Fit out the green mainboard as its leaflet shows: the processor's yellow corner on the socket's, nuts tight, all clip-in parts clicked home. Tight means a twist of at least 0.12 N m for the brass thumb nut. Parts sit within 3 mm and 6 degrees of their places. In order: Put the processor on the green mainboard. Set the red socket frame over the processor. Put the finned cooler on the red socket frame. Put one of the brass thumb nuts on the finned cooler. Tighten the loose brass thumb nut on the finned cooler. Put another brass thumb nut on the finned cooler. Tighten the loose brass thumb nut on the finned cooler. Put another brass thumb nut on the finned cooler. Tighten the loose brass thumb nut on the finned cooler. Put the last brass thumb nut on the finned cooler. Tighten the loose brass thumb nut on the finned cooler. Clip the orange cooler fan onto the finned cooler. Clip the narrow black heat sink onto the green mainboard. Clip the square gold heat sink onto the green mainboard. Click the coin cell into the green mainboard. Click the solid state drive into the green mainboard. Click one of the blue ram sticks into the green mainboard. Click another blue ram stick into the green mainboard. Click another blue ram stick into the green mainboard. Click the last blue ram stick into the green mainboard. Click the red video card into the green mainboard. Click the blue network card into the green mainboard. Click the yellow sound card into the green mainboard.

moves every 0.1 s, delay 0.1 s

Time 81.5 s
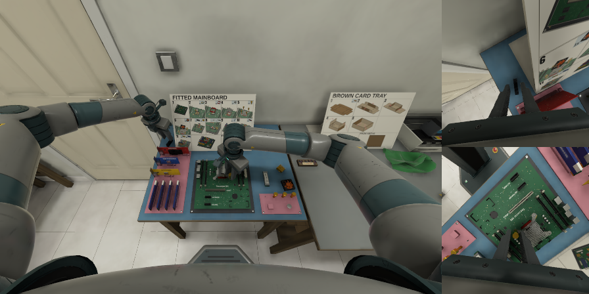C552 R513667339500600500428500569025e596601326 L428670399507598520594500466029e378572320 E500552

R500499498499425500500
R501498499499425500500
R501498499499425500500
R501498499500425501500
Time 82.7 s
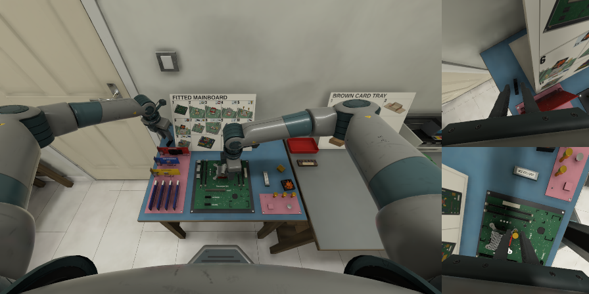C552 R513667339500600500531500405025e594576336 L428670399507598520594500466029e378572320 E500552

R501499499500425500500
R501499499500425500500
R501499499500425499500
R500499500500425500500
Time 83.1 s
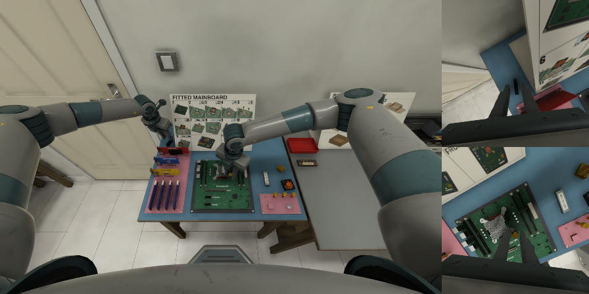C552 R513667339500600500587500451025e593571338 L428670399507598520594500466029e378572320 E500552

R501499499500425500500e489479506
R501499499500425500500
R501499499500425500500
R501499499500425500500
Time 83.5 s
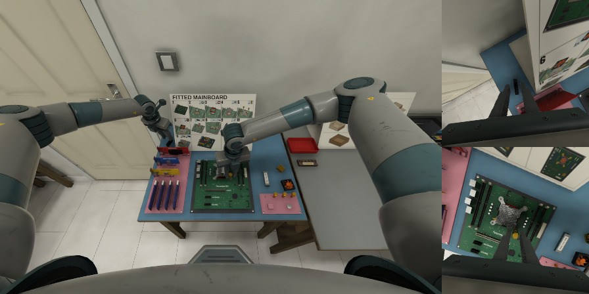C552 R513666339500600500594500533025e590564340 L428670399507598520594500466029e378572320 E500552

R501499499500428500500
R501499499500448500500
R501499499500471500500
R501499499
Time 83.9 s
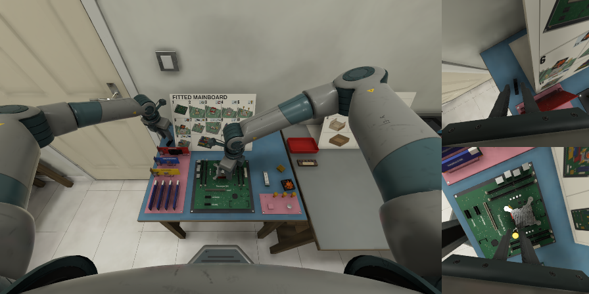C552 R513666339500600500543500590025e588559341 L428670399507598520594500466029e378572320 E500552

hold
hold
hold
R500499499500524500487
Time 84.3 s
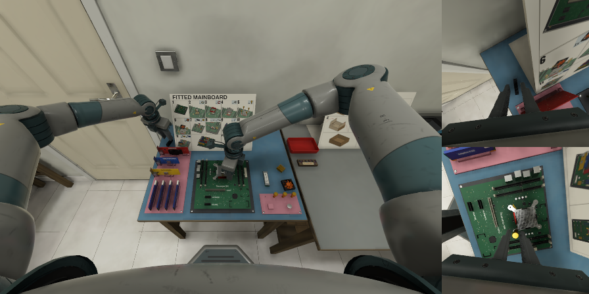C552 R513666339500600500534500594025e588558341 L428670399507598520594500466029e378572320 E500552

R500499499500547500500
R501500499500566500500e506515497
R501500499500573500500
R501500499500575500500
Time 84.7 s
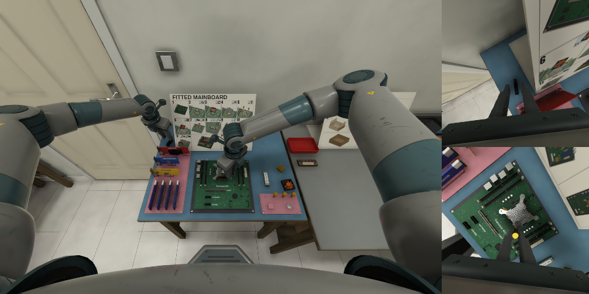C552 R513666339500600500575500566017e589561340 L428670399507598520594500466029e378572320 E500552

R501500499500575500493
R501500499500575500504
R501500499500575500500e506519495
R501500499500575500500
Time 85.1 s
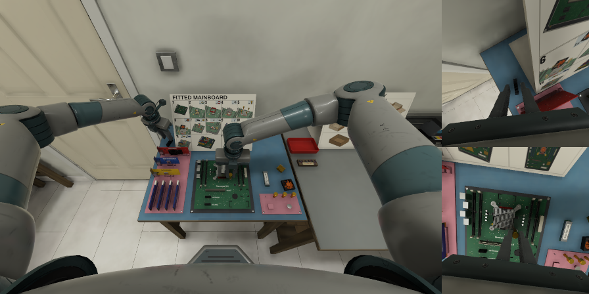C552 R513666339500600500599500488017e592567339 L428670399507598520594500466029e378572320 E500552

R501500499500575500500
R501499499500575500500
R501499499500576500500
R501499499500576500500e504519494
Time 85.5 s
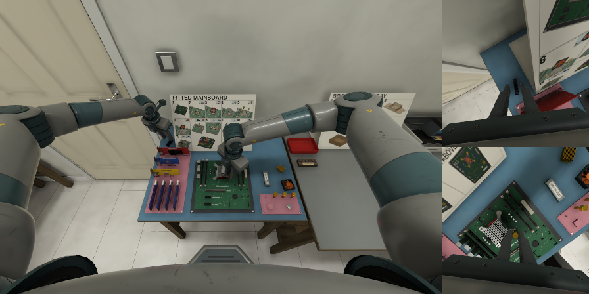C552 R513667339500600500547500412017e594576337 L428671399507598520594500466029e378572320 E500552

R501499499500575500500
R501499499500575500500
R501499499500575500500
R501499499500575500500
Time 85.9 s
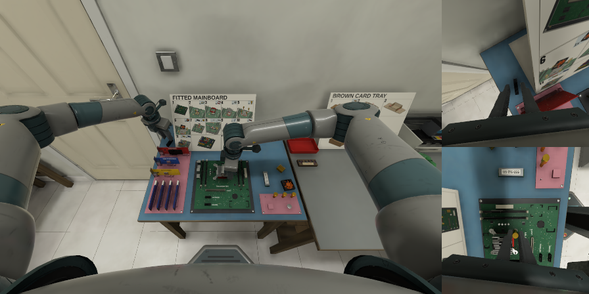C552 R513667339500600500465500406017e596582334 L428670399507598520594500466029e378572320 E500552

R501499499500575500500
R501499499501575500500
R501499499500575500500e501522491
R501499499500575500500
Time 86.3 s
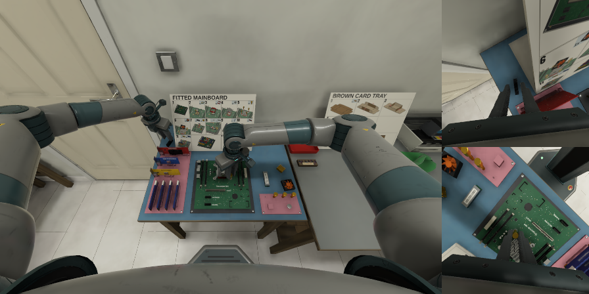C552 R513667339500600500411500455017e597588332 L428670399507598520594500466029e378572320 E500552

R501499499500576500500
R501499499500576500500
R501499499500575500500e498523489
R501499499500575500500
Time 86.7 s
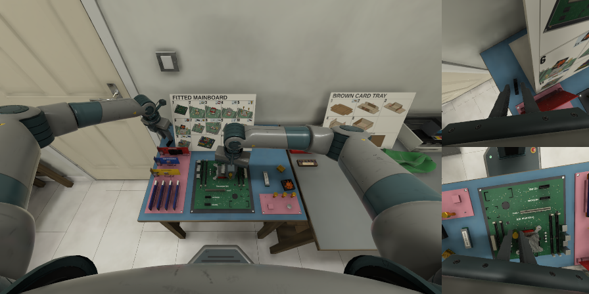C552 R513667339500600500408500538017e597596328 L428670399507598520594500466029e378572320 E500552

R501499499500571500500
R501499499500552499500
hold
R501499499500511500500
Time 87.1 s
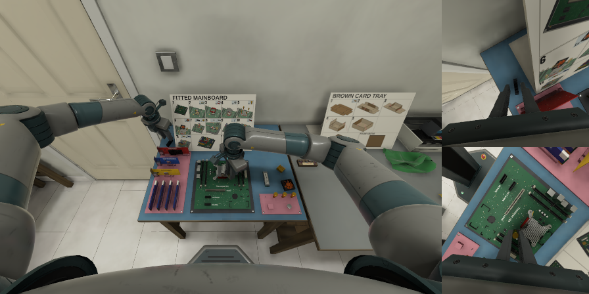C552 R513667339500600500456500590017e596604324 L428670399507598520594500466029e378572320 E500552

hold
hold
hold
R501499499500476500510
R501499499500453500508
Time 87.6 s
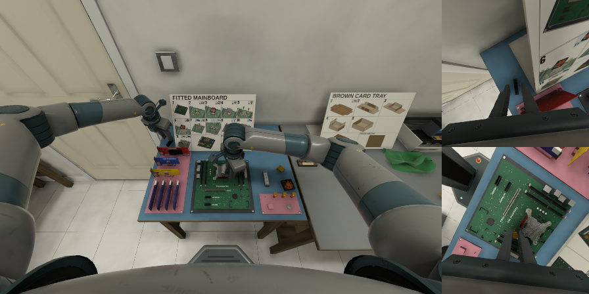C552 R513667339500600500460500592017e596605324 L428671399507598520594500466029e378572320 E500552

R501499499500434500500
R500499499500427500500e502473514
R500499499500425500500
R501499498500425500500
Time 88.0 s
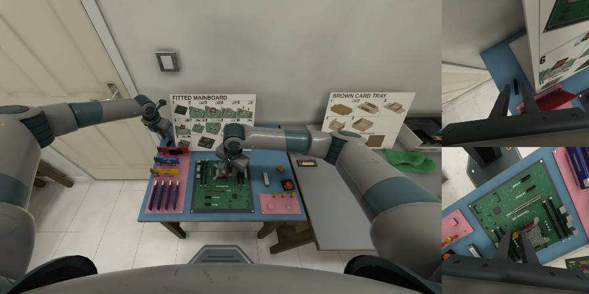C552 R513667339501600500415501553025e596599327 L428671399507598520594500466029e378572320 E500552

R501499499500425500500
R501499499499425500500
R501499499499425501500e499475510
R501499499499425501500
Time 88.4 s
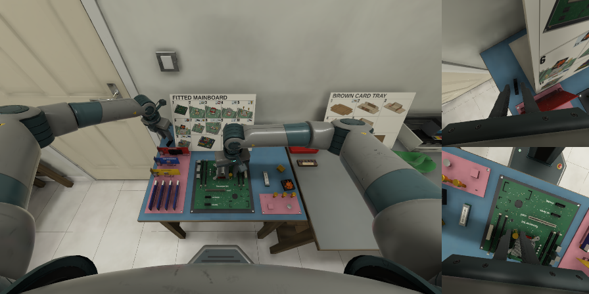C552 R513667339501600500404501471025e596590331 L428670399507598520594500466029e378572320 E500552

R501499499500425501500
R501498499500425500500
R500498499500425500500
R500499499500425500500e494476509
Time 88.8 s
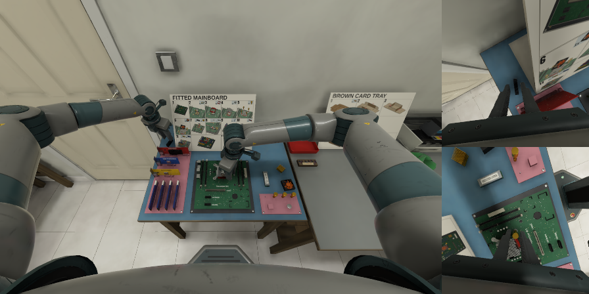C552 R513667339500600500459500409025e596583334 L428671399507598520594500466029e378572320 E500552

R501499499500425500500
R501499499500425500500
R501499499499425500500
R501499499499425500500
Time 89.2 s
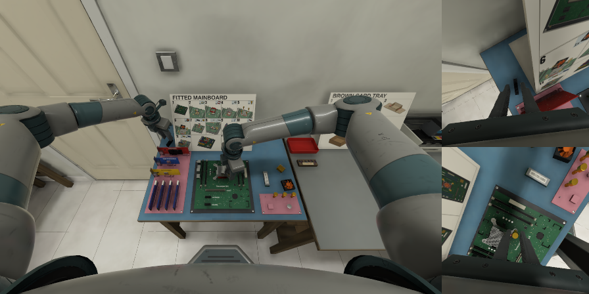C552 R513667339500600501541500409025e594575337 L428670399507598520594500466029e378572320 E500552

R501499500500425500500
R501499499500425500500e492479506
R500499499500425500500
R501499499500425500500
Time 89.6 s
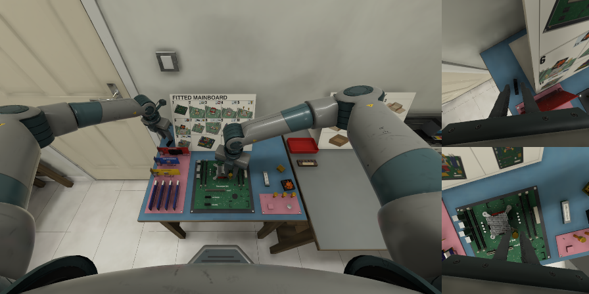C552 R513667339500600500598500481025e591567339 L428670399507598520594500466029e378572320 E500552

R501499499500425500500
R501499499500425500500
R501499498500425500500
R501499499500428500500
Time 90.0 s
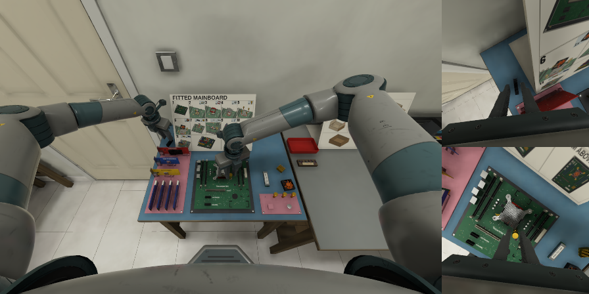C552 R513667339500600500585500553025e590563340 L428671399507598520594500466029e378572320 E500552

R501499499500448500500e492487503
R501499499500471500500
hold
hold
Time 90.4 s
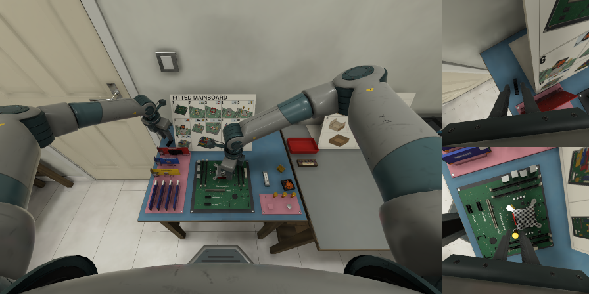C552 R513667339500600500535500594025e587558341 L428671399507598520594500466029e378572320 E500552

hold
hold
R501499499500524500487
R500499499500547500500
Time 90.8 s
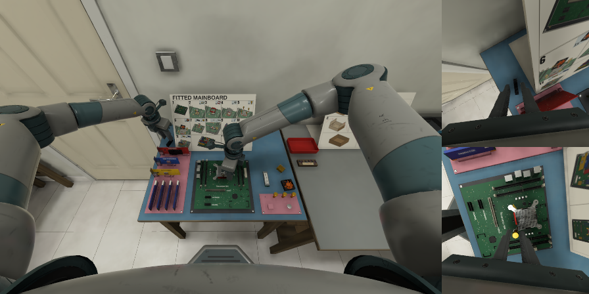C552 R513667339500600500534500594025e587558341 L428670399507598520594500466029e378572320 E500552

R501499499500566500500
R501499499500573500500
R501499499500575500493e508517496
R501499499500575500504
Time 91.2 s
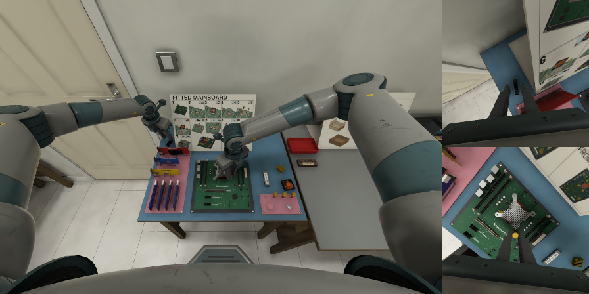C552 R513667339500600500592500540016e590564340 L428670399507598520594500466029e378572320 E500552

R501499499500575500500
R501499499500575500500
R501499499500575500500
R501499499500575500500e505518495
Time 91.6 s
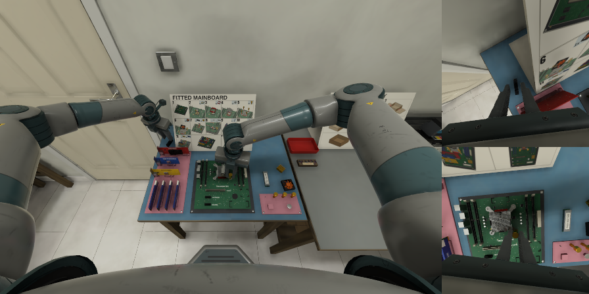C552 R513667339500600500594500467016e592569339 L428670399507598520594500466029e378572320 E500552

R501499499500575500500
R501499499500575500500
R501499499500575500500
R501499499500575500500
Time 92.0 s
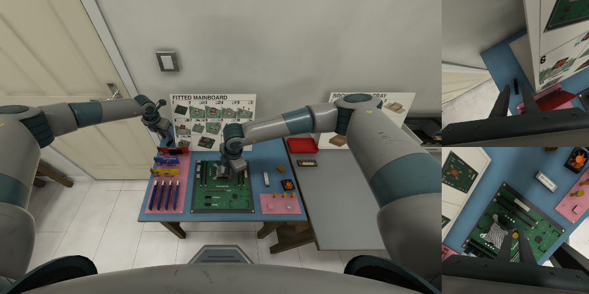C552 R513667339500600500538500407016e594575337 L428670399507598520594500466029e378572320 E500552

R501499499500576500500
R501499499500576500500e502520493
R501499499500575500500
R501499499500575500500
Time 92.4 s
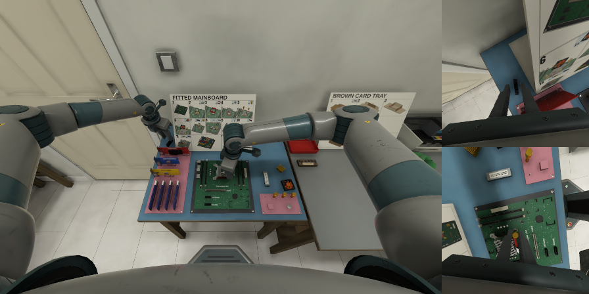C552 R513667339500600500455500411016e596582334 L428670399507598520594500466029e378572320 E500552

R501499499500575500500
R501499498500575500500
R501499498500575500500
R501499498500575500500e500523490
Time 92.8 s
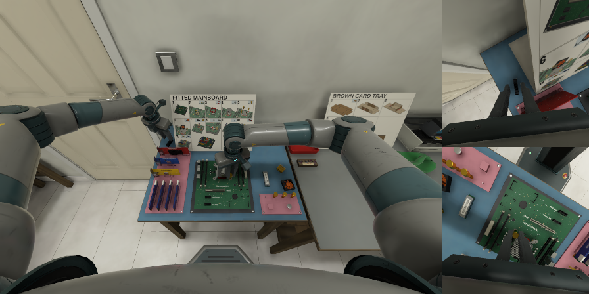C552 R513667339500600500403500475016e597590331 L428671399507598520594500466029e378572320 E500552

R501499498500575500500
R501499498500575499500
R501499498500575499500
R501499498500571499500
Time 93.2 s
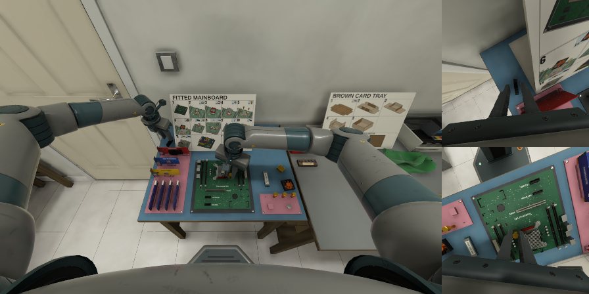C552 R513667339500600500424500564016e597600326 L428670399507598520594500466029e378572320 E500552

R501499498500552500500
R501499499500529500500
hold
hold
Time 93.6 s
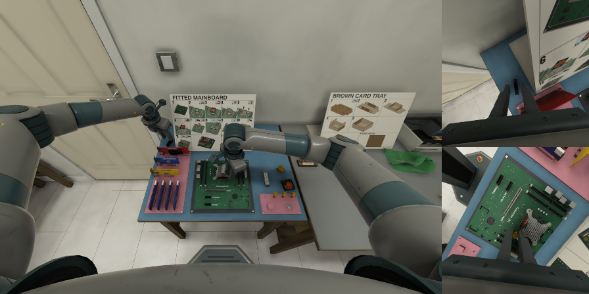C552 R513667339500600500459500591016e596604324 L428670399507598520594500466029e378572320 E500552

hold
hold
R501499499500476500510e500488507
R501499499500452500508
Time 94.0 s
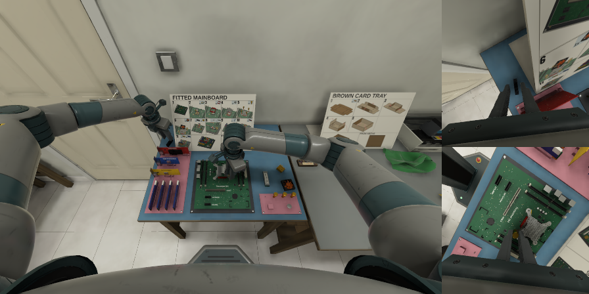C552 R513667339500600500456500590026e596604324 L428670399507598520594500466029e378572320 E500552

R501499499500433500500
R500499499500427500500
R500498499500425500500
R500498499499424500500e500473513
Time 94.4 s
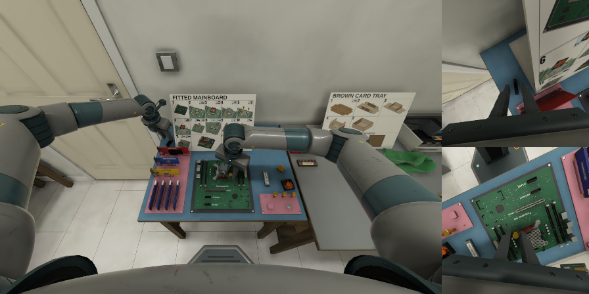C552 R513667339501600500405500533024e596596329 L428670399507598520594500466029e378572320 E500552

R501499499499424500500
R501499499499424500500
R501499499500424501500
R501499499500424501500e498475509
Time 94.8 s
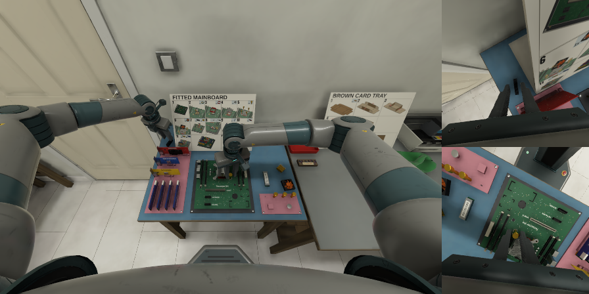C552 R513666339501600500409501459024e596590331 L428670399507598520594500466029e378572320 E500552

R501499499500423501500
R501499499500423500500
R501499499500424500500
R501499499500424500500
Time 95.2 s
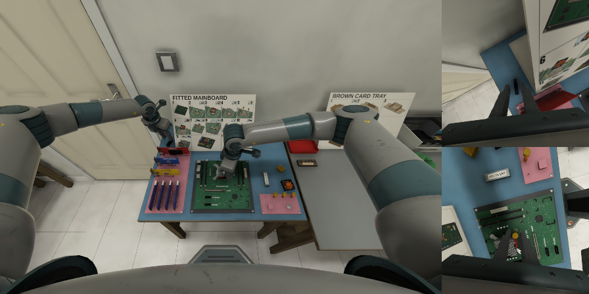C552 R513667339500600500472500404024e595582334 L428671399507598520594500466029e378572320 E500552

R501499499499424500500
R501499499499424500500e493477508
R501499499499424500500
R500499499500424500500
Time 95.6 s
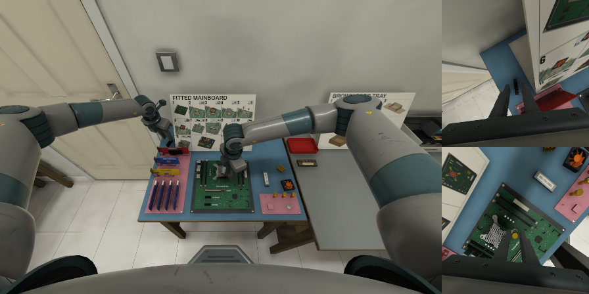C552 R513667339500600500563500423024e593573337 L428671399507598520594500466029e378572320 E500552

R500498499500424500500
R500498499500428500500
R501499499500448500500
R501499499500471500500
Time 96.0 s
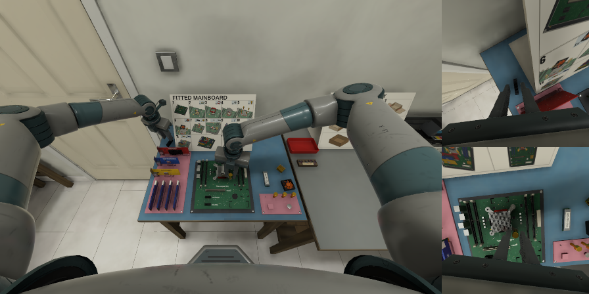C552 R513667339500600500599500485024e592569339 L428670399507598520594500466029e378572320 E500552

hold
hold
hold
hold
R501499499500522500475
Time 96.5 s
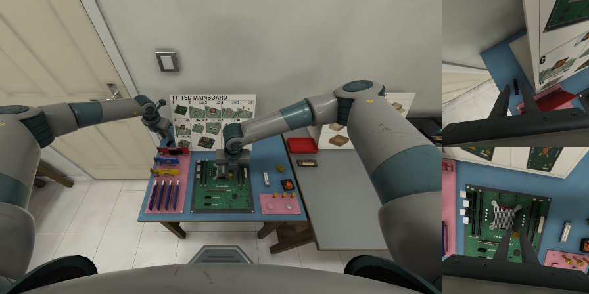C552 R513667339500600500600500501024e591567339 L428670399507598520594500466029e378572320 E500552

R501499499500543500500e505511497
R501499499500561500500
R501499499500567500500e507517495
R501499499500569500500
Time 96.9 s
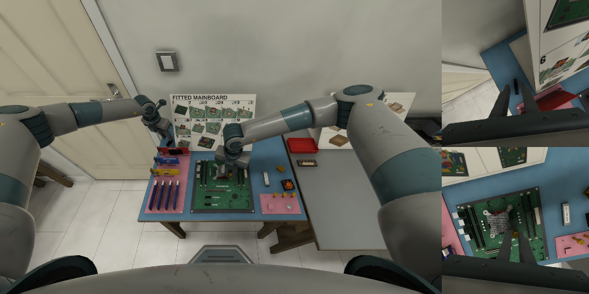C552 R513667339500600500590500456016e592570338 L428670399507598520594500466029e378572320 E500552

R501499499500569500500
R501499499500570500500e506518494
R501499499501570500500
R501499499501570500500
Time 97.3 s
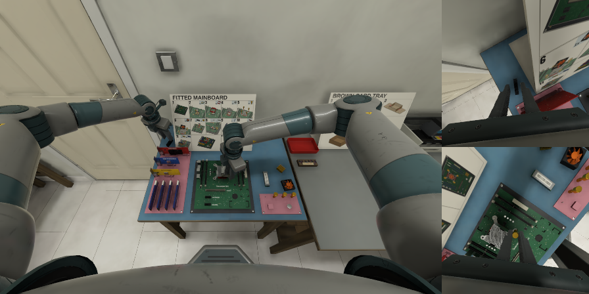C552 R513667339500600500523500403016e594577336 L428670399507598520594500466029e378572320 E500552

R501499499501569500500
R501499499500569500500e504519493
R501499499500569500500
R501499499501570500500
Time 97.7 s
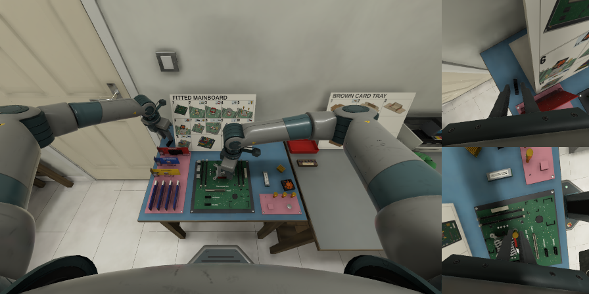C552 R513667339500600500448500415016e596584334 L428671399507598520594500466029e378572320 E500552

R501499499501570500500
R501499499501570500500e501520492
R501499499500568500500
R501499498500562500500
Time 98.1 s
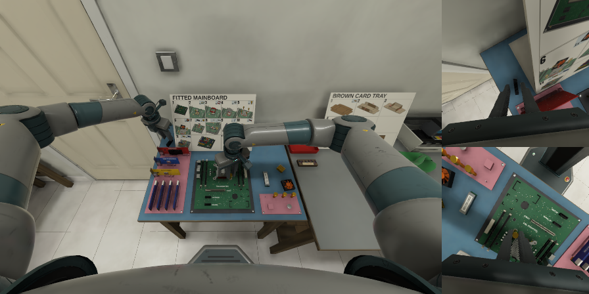C552 R513667339500600500403500477016e597590331 L428671399507598520594500466029e378572320 E500552

R501499498500555500500
R501499498500550500500
R501499498500547500500
R501499498500547500500
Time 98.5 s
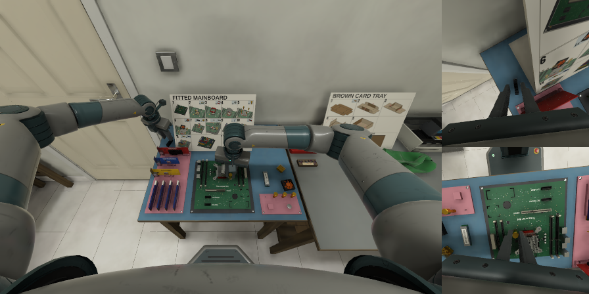C552 R513667339500600500404500530016e597595329 L428671399507598520594500466029e378572320 E500552

R501499498500544500500e498513494
R501499499500532500500
R501499499500518500500
hold
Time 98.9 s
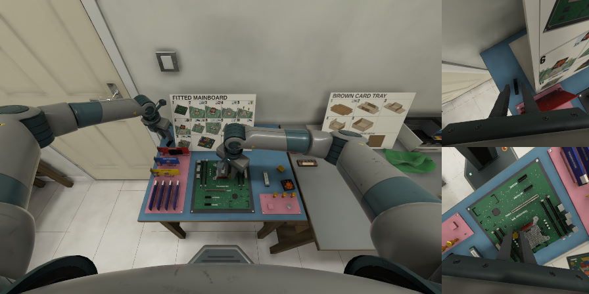C552 R513667339500600500426500568016e597600327 L428670399507598520594500466029e378572320 E500552

hold
hold
hold
R501499499500513499500
R501499499500526499500
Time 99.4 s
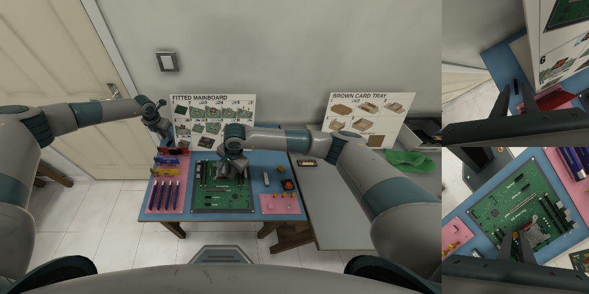C552 R513667339500600500430500572017e597600326 L428670399507598520594500466029e378572320 E500552

R501499499500536500500
R501499499500537500500
R501499499500527500500
R501499499500515500500
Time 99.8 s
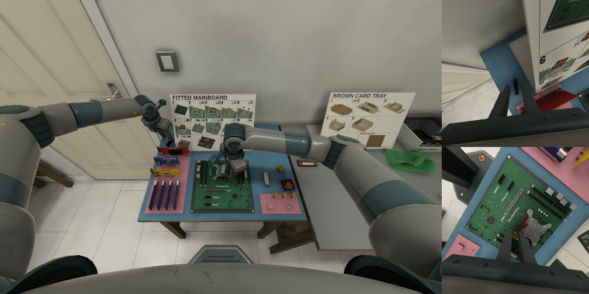C552 R513667339500600500462500592017e596604324 L428670399507598520594500466029e378572320 E500552

hold
hold
hold
R501499499500501500500
hold
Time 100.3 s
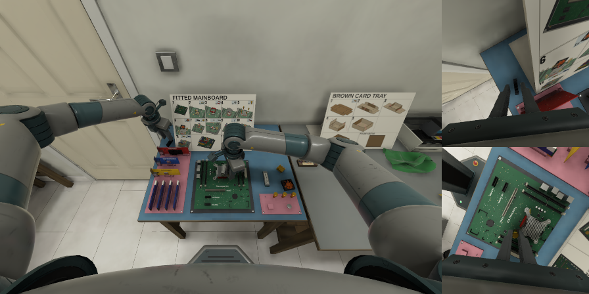C552 R513667339500600500466500594016e596605324 L428670399507598520594500466029e378572320 E500552

R501499499500501500510
hold
hold
hold
hold
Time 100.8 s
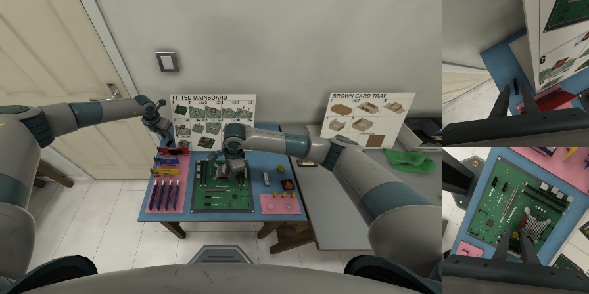C552 R513667339500600500467500594026e596605324 L428670399507598520594500466029e378572320 E500552

hold
R501489498
R504479497500497500500
R514475494500482500500
R525479490500465500500e526475503
